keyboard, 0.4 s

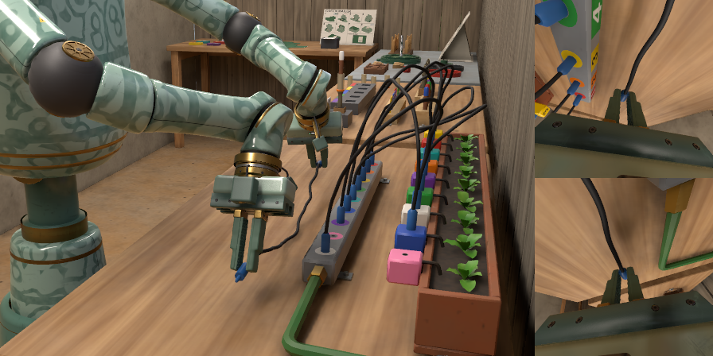R -32 377 836, -12 85 -52, 93 -8 -35, 12. L 110 367 1338, 15 85 51, -98 8 17, 12. Base. Camera 439, 0 29 96, 100 0 0

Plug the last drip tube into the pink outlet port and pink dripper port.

R> d20 r55 s8 i10 e7 l10 x12 L> r55 s48 k14 q7 l4 x12
